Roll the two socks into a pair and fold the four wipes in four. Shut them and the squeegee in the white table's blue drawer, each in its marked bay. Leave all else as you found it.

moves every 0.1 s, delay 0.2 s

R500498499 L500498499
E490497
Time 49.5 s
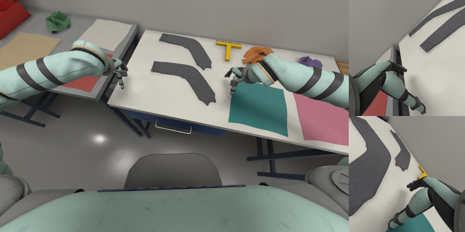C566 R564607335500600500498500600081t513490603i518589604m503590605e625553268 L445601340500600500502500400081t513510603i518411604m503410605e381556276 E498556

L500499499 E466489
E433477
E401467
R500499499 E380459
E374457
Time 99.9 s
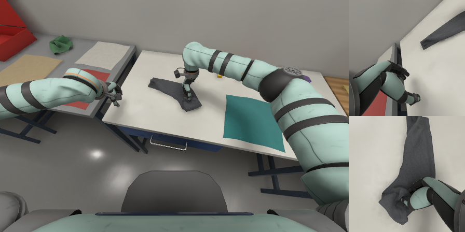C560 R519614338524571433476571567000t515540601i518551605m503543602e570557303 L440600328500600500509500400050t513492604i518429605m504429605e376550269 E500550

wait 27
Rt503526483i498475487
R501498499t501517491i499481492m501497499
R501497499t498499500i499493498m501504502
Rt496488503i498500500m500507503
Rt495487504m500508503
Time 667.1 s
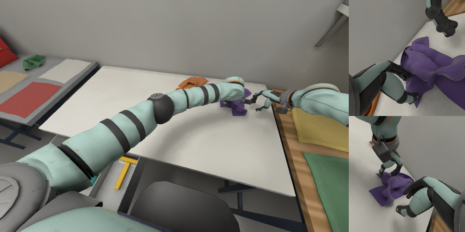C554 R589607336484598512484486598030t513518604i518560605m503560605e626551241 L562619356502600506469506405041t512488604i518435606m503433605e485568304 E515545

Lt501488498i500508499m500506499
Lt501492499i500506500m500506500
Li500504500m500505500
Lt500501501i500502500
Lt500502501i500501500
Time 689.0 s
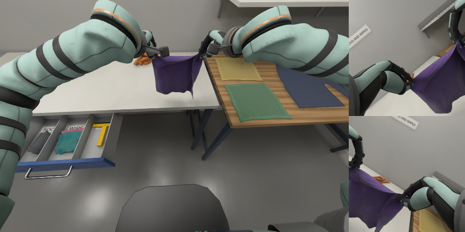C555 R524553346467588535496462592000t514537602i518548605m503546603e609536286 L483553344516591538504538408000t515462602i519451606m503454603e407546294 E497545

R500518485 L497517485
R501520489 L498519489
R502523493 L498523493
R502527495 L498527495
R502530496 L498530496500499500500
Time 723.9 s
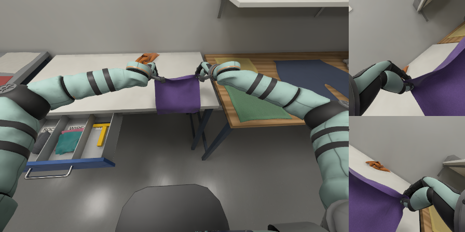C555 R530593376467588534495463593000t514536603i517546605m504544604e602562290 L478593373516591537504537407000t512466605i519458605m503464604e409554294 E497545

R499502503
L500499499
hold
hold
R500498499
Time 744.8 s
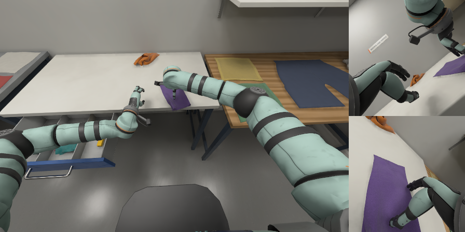C555 R505617372502600503533497594081t512492603i518589604m504590605e557564304 L461607353511563577503577436040t513487604i518434605m504435605e391576275 E497545

R497498500500484501500
R497498500500484500500
R497498499500485500500
R498498499500485500500
R498498500500485500500
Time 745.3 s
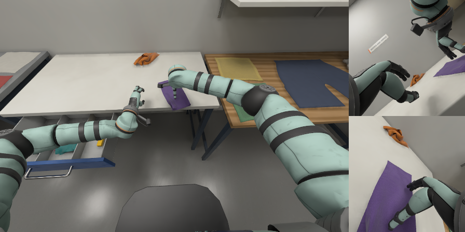C555 R503616372501600503504497600081t512489603i518589604m504590605e563563305 L461607353511563577503577436040t513487604i518434605m504435605e391576275 E497545

R497500500500485501500
R498503500500487501500
R498506500500490500500
R498507499500493500500
R499507499500495500500
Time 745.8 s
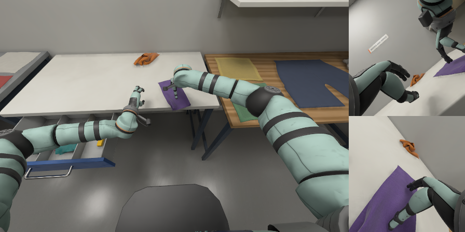C555 R501617373500600503477497597081t512489603i518589604m504590605e567563304 L461607353511563577503577436040t513487604i518434605m504435605e391576275 E497545

hold
hold
hold
R502501499500502501500
R502501498501505501500t500501501
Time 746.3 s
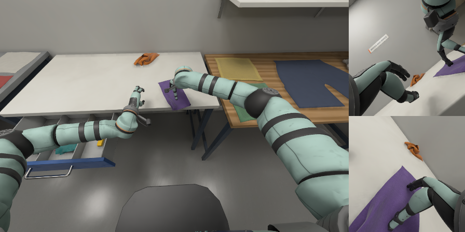C555 R501620373500600503471497596081t513489603i518589604m504590605e566565304 L461607353511563577503577436040t513487604i518434605m504435605e391576275 E497545

R502501498501507500500
R502501497501508500500t501502501
R501501497501509500500t502502500
R501501497500509500500
R502501496501509500500t503502500
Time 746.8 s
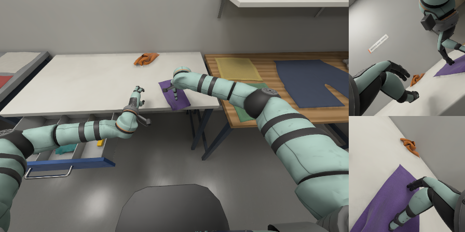C555 R501619373500600503481497598081t511489603i518589604m504590605e566565304 L461607353511563577503577436040t513487604i518434605m504435605e391576275 E497545

R502501496501510500500t503502501
R503501495501510500500t503502501e495500500
R503501495501509500500t504501501e496499500
R503501494501509500500
R503502493501509500500
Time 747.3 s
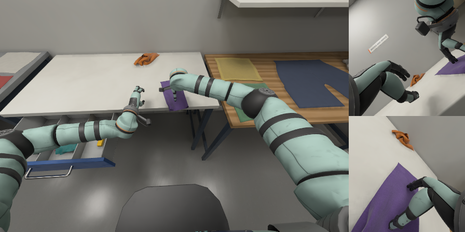C555 R502620371501600503498497600081t512490603i518589604m504590605e564565304 L461607353511563577503577436040t513487604i518434605m504435605e391576276 E497545

R503502493501507500500
R502502494501505500500
R501502496501503500500
R501502498
R501502499501501500500
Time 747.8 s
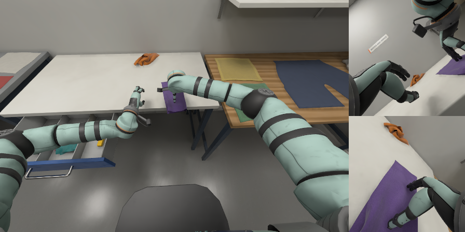C555 R503620369501600503510497599081t514490603i518589604m504590605e564565304 L461607353511563577503577436040t513487604i518434605m504435605e391576276 E497545

Rt501501500
hold
R500501498t500503501i500499500m500498500
R500497498502500500500t500504501
R501492498503500500500t500505502i500498501m500497500
R502487497504499499500i500498501m500497500
R503483496505499500500t499503501i500496501
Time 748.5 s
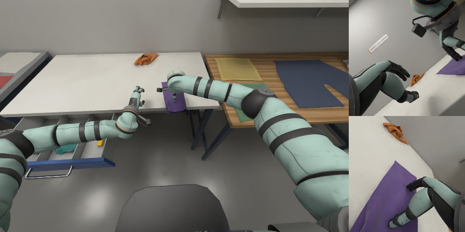C555 R503619368501600504510496599081t514491604i518588604m504588605e564565304 L461607353511563577503577436040t513487604i518434605m504435605e391576275 E497545

R504484495508497502500t499504501i500497501m499500500
R505487494512495505500t500510501i500494501m500499500
R507489491513495506500t500501500i500498500m500500499
R508489489513495506500t500508501i500494501m500496500
R510490487513494506500t500497499i500502499m500498500
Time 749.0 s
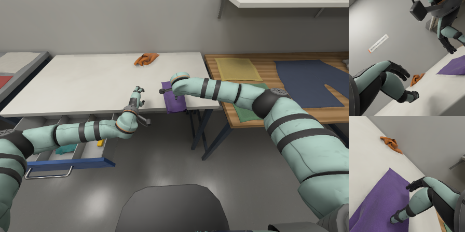C555 R505612367496598519505481598071t513500606i518582606m503586605e572564303 L461607353511563577503577436040t513487604i518434605m504435605e391576275 E497545

R511491485513494506500t500499499i500499499e528504490
R512492483512494506500t500507500i500496500m500496500
R513494482512494506500t500498499i500500499m500498500
R515496480513494507500t500500499i500498499m500495500
R515497480513495506500t500506500i500495500
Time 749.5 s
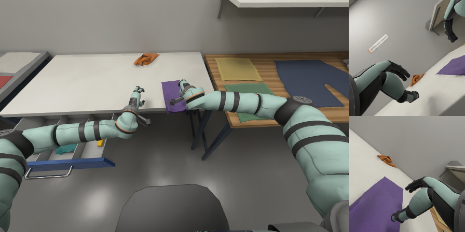C555 R510607360482589541498458591064t513503605i518578606m503582605e587567298 L461607353511563577503577436040t513487604i518434605m504435605e391576275 E497545

R513498483510496505500t500501500i500498500m500498500
R509499488506497504500m500498500
R505499494e506500496
R501499498501500500500e501498501
R500499499
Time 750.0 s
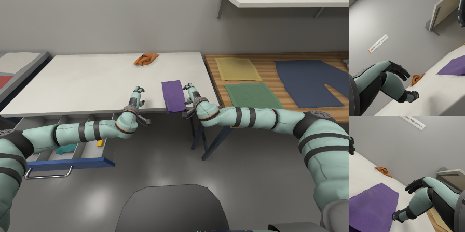C555 R515606352470578555496442581061t513503605i518576605m503578605e600572289 L461607353511563577503577436040t513487604i518434605m504435605e391576276 E497545

hold
L501498498t500502500i500499500m500499500
R501499495502499501500 L506498494
R502500490504499501500 L511499488501501499500t500503500i500497500m500497500
R503501485506499502500 L517500483501503498500
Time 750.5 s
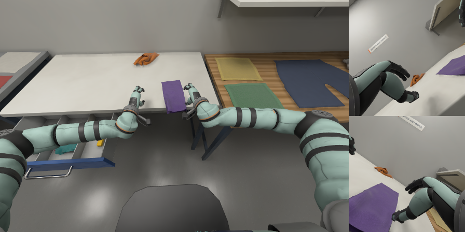C555 R516605351470578555496441581062t513502605i518576605m503577605e601571288 L462606352511563577503577436041t513487604i518434605m504434605e391576275 E497545

R503501482507498502500 L522500480502504498500t500502500m500497500e508510501
R503503482508498502500 L523502480502503497500t500503500i500497500m500497500e510512501
R503505483508498502500 L523502481502503497500e511514500
R502506484508498503500 L522503482502504498500t500505500i500496500m500496500e511514500
R501506485508498503500 L522504483502504497500t500502500i500498500m500498500e512513501
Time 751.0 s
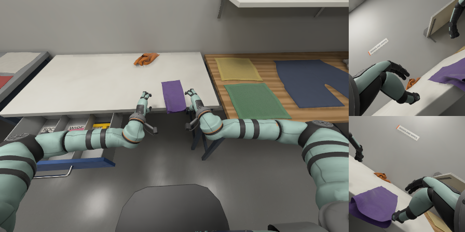C555 R517607344466569564496431573062t513502605i518576605m503577605e604577283 L472608343517561578503578438048t513491604i518430605m504430605e394581275 E497545

R501507486508498502500 L522504485502504497500t500505500i500496500m500496500
R501508488508498502500 L522505487502504497500t500502500i500498500m500498500
R500509489509498503500 L522507488504504497500t500504500i500496500m500496500
R498511488510497503500e497512493 L522509489506505497500
R494514489511497502500e492514495 L522513490509506497500
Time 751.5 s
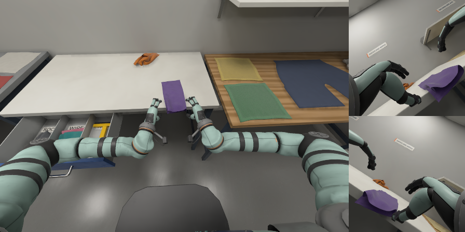C555 R518611337460557572497421561062t513502605i518576605m503577605e606584277 L485611335526556579503581441057t513496604i518426605m503426605e401589275 E497545

R490517491512497502500e487519496 L521518492512507497500
R492519496512498502500e485520496 L514521498513506497500
R496519502513498502500e484518498 L506521503513504498500
R498516506511499501500 L501516506511502500500
R499511507508500500500 L500511507508501501500
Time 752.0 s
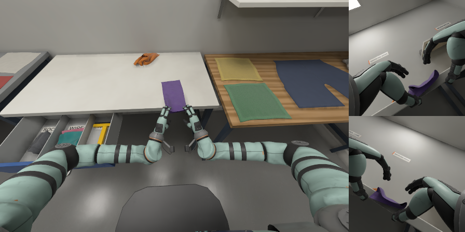C555 R514620333455538581498409542062t513502605i518576605m503577605e601593274 L495620333537538585502591459062t513498604i518424605m503423605e410597274 E497545

R500504505 L499505505
R500500501
hold
hold
R500498503 L500499503
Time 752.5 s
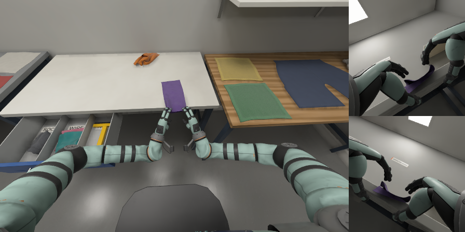C555 R514624336454530584498405533062t513502605i518576605m503577605e596597274 L495624335538529588501595468062t513498604i518424605m503423605e414600274 E497545

R499498507 L499499507
R499498511 L499498511
R499498513 L499498513e505494508
R499498514 L499498514
R499498513 L499498513
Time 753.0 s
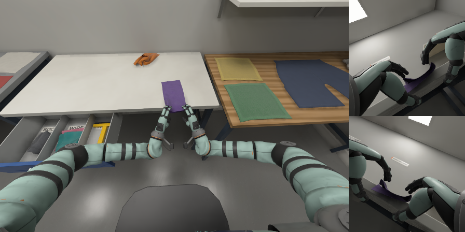C555 R514624340454530584498406533062t513502605i518576605m503577605e595597275 L495624339538530588501595467062t513498604i518424605m503423605e415599275 E497545

R499498510 L499498510
R500498507 L499498507
R500498503
hold
hold
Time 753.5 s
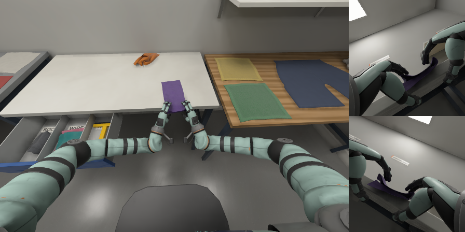C555 R513624346454530584498406533062t513502605i518576605m503577605e593596277 L495624345538530588501595467062t513498604i518424605m503423605e417597277 E497545

Ri500498500m500499500 Lt500499500i500501500m500501500
Rt500507500i500494500m500497500
Rt500503500i500497500m500496500 L500498499t500498500
R500498498t500499500m500499500 Lt500493500i500504500m500502500
Rt500505500i500496500m500497500 L500498498t500497500i500502500m500502500
R500498499t500501500i500500501m500499500 Lt500495500i500503500m500502500
Rt500505500i500497500m500498500 Lt500501500i500501500m500502500
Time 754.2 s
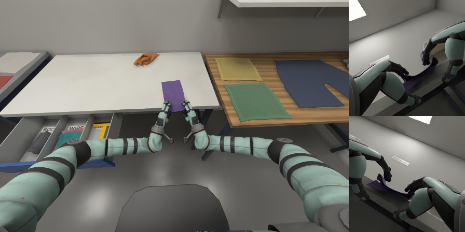C555 R513624346454530584498406533055t513505605i518572605m504574605e593596277 L495624345538530588501595467058t513495604i518425605m503424605e417597277 E497545

Rt500499500i500499500m500498500 Lt500498500i500503500m500503500
Rt500501500i500499500m500499500 Lt500498500i500502500m500501500
Rt500509499i500495500m500496500 L500498499t500491500i500505500m500502500
Rt500500499i500499500m500499500 Lt500498500i500501500m500501500
R500498498t500506499i500494499m500496499 Lt500493500i500505500m500504500
Rt500499500i500500499m500498500 Lt500501500i500502500m500502500
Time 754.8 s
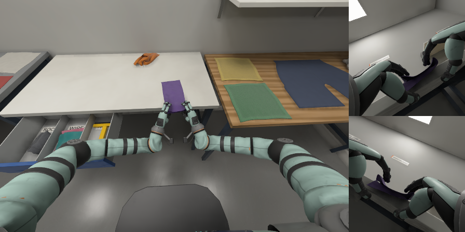C555 R513624346454530584498406533047t513510605i518569606m504571605e593596277 L495624345538530588501595467048t513490604i518430605m503428605e417597277 E497545

Rm500498500 L500498498t500498500i500502500m500501500
R499498499t500501500i500499500m500498500 Li500502500m500502500
Rt500502500m500499500 Lt500499500m500505500
R500498499t500508499i500494500m500498500 L499498499i500502500
Rt500501500i500500501m500500501 Lt500496500i500503500m500501500
